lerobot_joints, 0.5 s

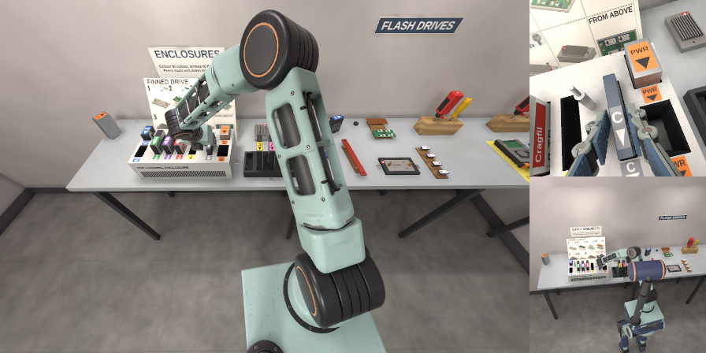R joints -7 45 37 99 -86 46 -76, 622 263 139, 60 -9 -80, -15 -99 0, 25. Torso joints 361. Base. Head -9 53. Camera -6 124 690, 60 -9 -79, -15 -99 0
{"j1.pos": -7.2, "j2.pos": 44.7, "j3.pos": 37.2, "j4.pos": 98.8, "j5.pos": -85.7, "j6.pos": 46.1, "j7.pos": -75.5, "grip.pos": 18, "t1.pos": 361.1, "forward.pos": 0.0, "left.pos": 0.0, "turn_left.pos": 0.0, "pan.pos": -8.8, "tilt.pos": 52.6}

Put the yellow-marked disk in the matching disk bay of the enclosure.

{"j1.pos": -5.4, "j2.pos": 41.4, "j3.pos": 39.1, "j4.pos": 98.6, "j5.pos": -80.9, "j6.pos": 46.9, "j7.pos": -80.5, "grip.pos": 20, "t1.pos": 361.2, "forward.pos": 0.1, "left.pos": 0.2, "turn_left.pos": 0.0, "pan.pos": -8.8, "tilt.pos": 52.6}
